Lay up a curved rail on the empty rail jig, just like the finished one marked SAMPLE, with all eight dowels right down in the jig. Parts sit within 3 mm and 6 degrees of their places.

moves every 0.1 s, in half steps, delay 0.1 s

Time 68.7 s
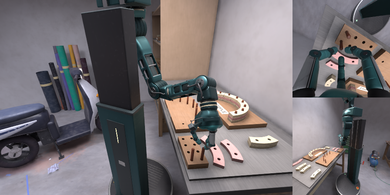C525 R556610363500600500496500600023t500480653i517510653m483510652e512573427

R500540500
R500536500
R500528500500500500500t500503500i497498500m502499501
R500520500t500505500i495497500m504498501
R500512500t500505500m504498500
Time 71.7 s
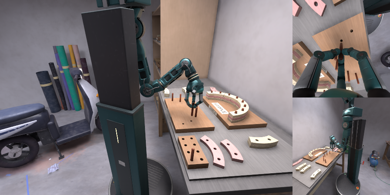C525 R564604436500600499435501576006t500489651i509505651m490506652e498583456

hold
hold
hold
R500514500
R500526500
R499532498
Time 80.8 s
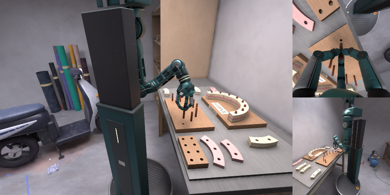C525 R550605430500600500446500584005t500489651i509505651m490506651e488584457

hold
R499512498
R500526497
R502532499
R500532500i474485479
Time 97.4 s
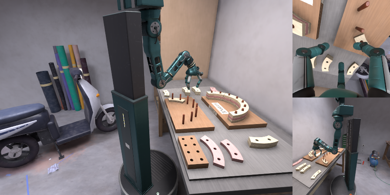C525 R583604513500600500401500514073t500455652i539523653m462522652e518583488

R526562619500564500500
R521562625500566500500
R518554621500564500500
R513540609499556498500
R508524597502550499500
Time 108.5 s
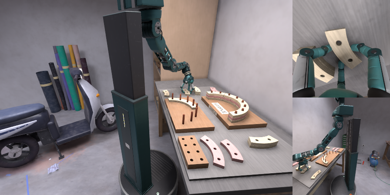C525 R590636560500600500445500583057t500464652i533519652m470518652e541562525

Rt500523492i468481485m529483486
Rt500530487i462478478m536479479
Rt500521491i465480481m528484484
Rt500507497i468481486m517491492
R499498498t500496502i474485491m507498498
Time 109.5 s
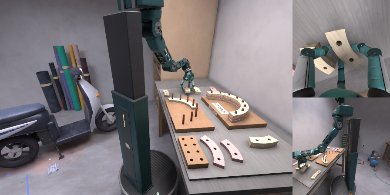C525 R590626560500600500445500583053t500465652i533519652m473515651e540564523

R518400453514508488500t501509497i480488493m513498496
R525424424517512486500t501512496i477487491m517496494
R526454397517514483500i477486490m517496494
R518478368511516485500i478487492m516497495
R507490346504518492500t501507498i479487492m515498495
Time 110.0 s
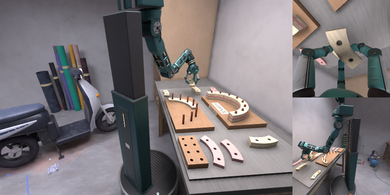C525 R596606537515598513454495589049t500469651i533519652m475515651e534575505

R494498333494518499500t501506498i480488493m513499496
R482500325490518503500i481488493m512500497
R466502322488518510500t501505499m512500497
R457502320486518517500i481489493m511501497
R448504325487518522500t501504499m511501497
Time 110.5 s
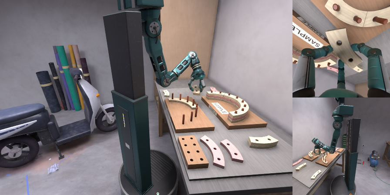C525 R590605490510599505469499595050t500468651i533519652m474515651e524581486

R444508336491516523500t501504499i482489494m510501498
R460512362494514515500t501503499i483489494m509502498
R479516390497512505500t501503499i483490494m509502498
R491512427496508501500t501503499i484490494m509503498
R498504460497504500500t501503499i484490494m509503498
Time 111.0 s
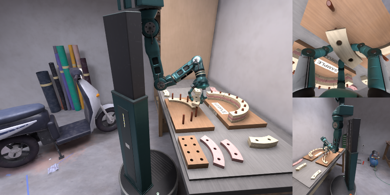C525 R580608458500600501480499598050t500468651i533519652m474515651e520583479

R500500484t501503499i484490494m509503498
R501500494t501503499i483489494m510503498
R502500499498502501500t501504499i482488494m510503498
R500500500i482488493m511503497
Rt501504499i482489494m511503498
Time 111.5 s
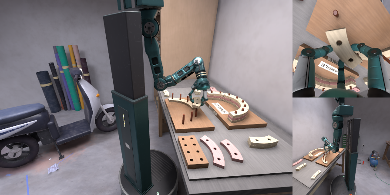C525 R580608454500600500482500598050t500468651i533519652m474515651e520583478

R500502500t501504499i483489494m510503498
R502508499500502500500t501504499i483489494m510503498
R502516499500504500500t501504499i483489494m510503498
R502518499t501503499i483489494m510503498
R500518500t501503499i483489494m510503498
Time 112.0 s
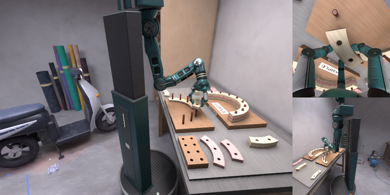C525 R581611454500600500484500599050t500468651i533519652m474515651e519583478

R500520500t501503499i483489494m510503498
R500526500t501504499i483489494m510503498
R499534498t501504499i483489494m510503498
R499540498t501504499i483489494m510503498
R499542498t501504499i483489494m510503498
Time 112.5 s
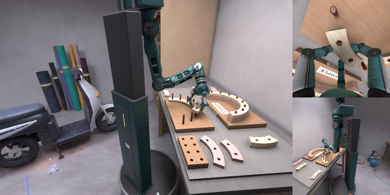C525 R581618454499600500484500599050t500468651i533519652m474515651e517583479

R500540500t501504499i483489494m510503498
R500534500t501503499i483489494m510503498
R500530503t501503499i483489494m510503498
R500522503t501503499i484489494m509503498
R500512500t501504499i483489494m509503498
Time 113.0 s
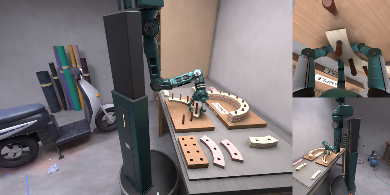C525 R581628454499600500484500599050t500468651i533519652m474515651e514583479

Rt501504499i483488494m510503498
Rt501504499i483488494m510503498
Rt501504499i483488494m510503498
Rt501504499i483488494m510503498
Rt501503499i487491495m506500498
Rt500501500i495497499m503501500
R500500500t500499500i501500500m499500500
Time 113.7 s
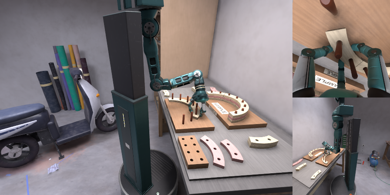C525 R581628454500600500484500599051t500468651i534519652m474515651e514583479

Rt500498500m499501500
R500496500t500498500i501501500m498501500
R500484500t500497500i501501500m498501500
R500466500t500494500i504503500m493504500
R500440500t500491501i506504500m490506501
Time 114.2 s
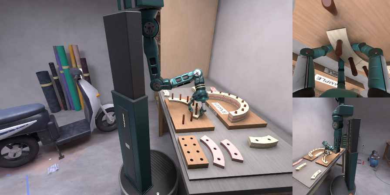C525 R581625454500600500484500599058t500464651i536521652m471517651e514583479

R502420499t500492501i504502500
R504426492500498500500i501501500
R506448479500496500500i499499500
R516472450500492500500t500499500
R523490418501488502500m499501500
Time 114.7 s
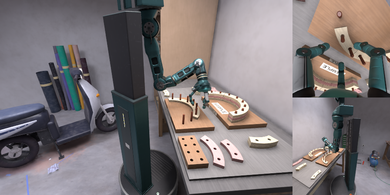C525 R582609449500600500481500598072t500456652i540523652m462522652e521582477

R533502387500482500500
R539510363500478500500
R542528350499476498500
R543548349499476498500
R542560353499476498500
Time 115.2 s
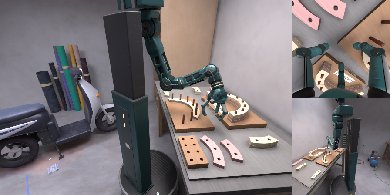C525 R591613417499600501464499593073t500456652i539523652m461522652e531579466

R540564360497478497500
R535550377497480497500
R529532395497482497500
R521514428497488497500
R511504460497494497500
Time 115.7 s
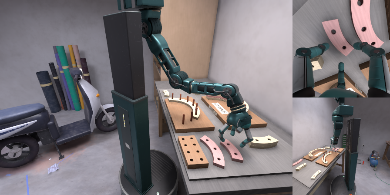C525 R601626382499600501447498585073t500456652i539523652m461522652e544565443

R506500485
R502500496
hold
hold
hold
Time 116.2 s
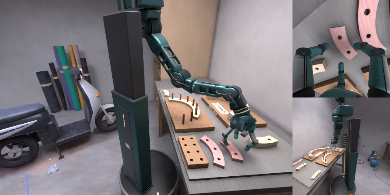C525 R601626380500600500446500584073t500456652i539523652m461522652e545564441

R500512500
R499524498
R499530498
R500532500
R500530500
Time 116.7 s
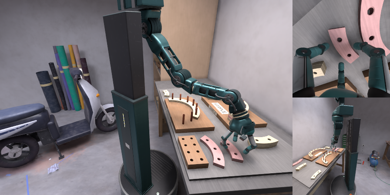C525 R601632380500600500446500584073t500456652i539523652m461522652e545563440

R500524500t500502500i498499500m502499500
R500516500t500508500i493496500m507496500
R498510501t500501500i499499500m501499500
Rt500509498i487493497m512493497
Rt500502500i498499500m501499500
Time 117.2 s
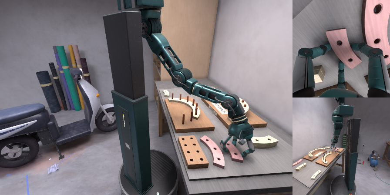C525 R601636380500600500446500584062t500460652i534520652m466520652e546562440

R500500500t500504501i496498501m503498501
Rt500505499i491495498m508495499
Rt500519493i473484488m526485489
Rt500530486i461477476m537479478
Rt500524490i463479479m530483483
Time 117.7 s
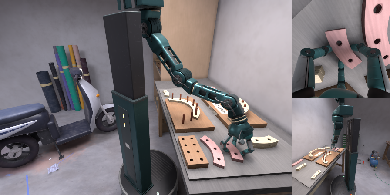C525 R601636380500600500446500584046t500472649i534520652m477513649e546562440

Rt500513496i467481485m519490491
R500498500t500501501i471483489m508497498
R500488500t500496502i476486492m503502500
R500470503t500493502i481489494m499505501
R497438513t501492502i485491496m496508502
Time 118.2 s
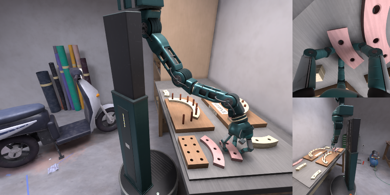C525 R601633380500600500446500584046t500471650i535520653m478512649e545563441

R494412531t501495501i488493497m496507502
R489402561t501501500i482489494m502505500
R482406591t501509497i478486491m513499496
R475432617t501515495i473484487m521494492
R474462637i473484488m520495493
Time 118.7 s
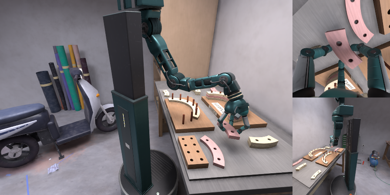C525 R598611395501600499446501584051t500467651i532518652m473516651e540570450

R471484647t501512496i476485490m519496494
R470496648t501508497i476486490m517498494
R469500651t501506498i478486491m514500496
R469500651t501505499i479487492m512501497
R470500648t501504499i480488492m511502497
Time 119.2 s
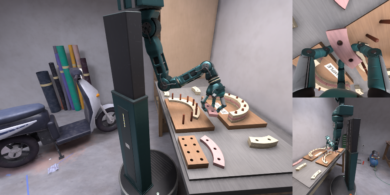C525 R590608434501600499446501584049t500470650i533519652m474515651e527580470

R471502644t501503499i480488493m511502498
R474502628t501503499i481489493m510503498
R478502605t501503499i482489493m510503498
R487502571t501503499i482489493m510503498
R492502540t501503499i482489493m510503498
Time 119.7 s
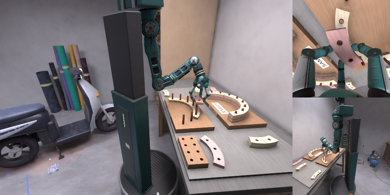C525 R583608467501600499446501584050t500469651i533519652m474515651e516583480

R497500518t501503499i481489493m510503498
Rt501503499i481488493m511503498
Rt501503499i481488493m511503498
Rt501503499i481488493m511503498
Rt501503499i481488493m511503498
R502508499t501503499m511503498
R502516499t501503499m511503497
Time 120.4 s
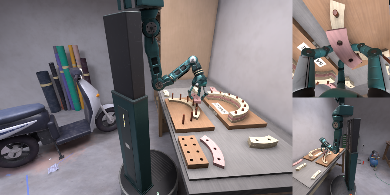C525 R583608471500600500446500584050t500469651i533519652m474515651e516583481

R500518500t501503499m510503497
R500516500m510503498
R500520500t501503499m511503498
R500526500t501504499i478487491m512503497
R500534500t501504499i479487491m512503497
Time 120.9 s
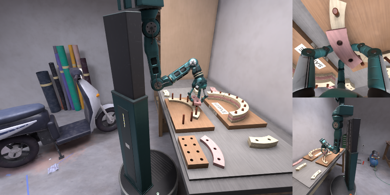C525 R583614471500600500446500584050t500469651i533519652m474515651e513584481

R500538500t501504499i480488492m512503497
R500536500t501504499i480488492m511503498
R500530500t501504499i480488492m511503498
R498522501t501504499i480488492m511503498
R498514501t501504499i480488492m511503498
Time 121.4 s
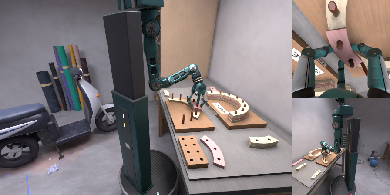C525 R583622471500600500446500584050t500469651i533519652m474515651e511584480

R500506500t501503499m511503498
Rt501503499i481488493m511503498
Rt501503499m510503498
Rt501503499m510503498
Ri485491495m507500499
Rt500501500i494496499m503501500
R500498500t500499500i501500500m499500500
hold
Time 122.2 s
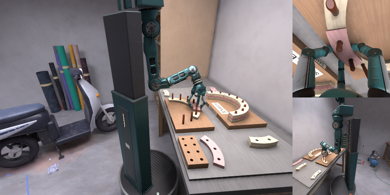C525 R583624471500600500446500584051t500469651i534520652m473515651e510584480

R500496500t500498500i501500500m498501500
R500484500t500497500i501500500m498501500
R500464500t500493500i503502500m494504500
R500434500t500491501i507504500m490506501
R500412500t500492501i505503500
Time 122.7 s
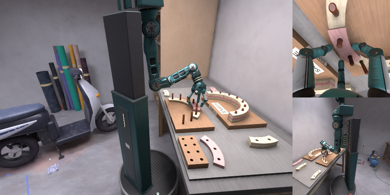C525 R583616471501600500446500584064t500461651i538522652m467519652e512584480

R500422500t500495501i502501500
R500446500t500497501i498499500
R500472500i498499500
hold
hold
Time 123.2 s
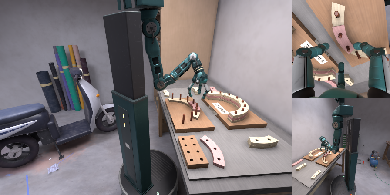C525 R583603471500600500446500584073t500456653i539523652m462522652e519583481

hold
B498500498
B492500490
B482500477
R497498497500500500500 B471501464
B462502453
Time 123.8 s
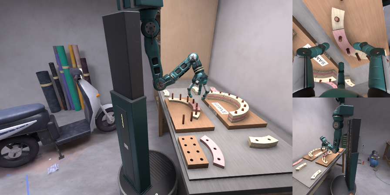C525 R581604466500600500448500586073t500456653i539523652m462522652e517583478

R494498492 B455502444
B448503437
B442504430
R497498500 B439504425
B438504424
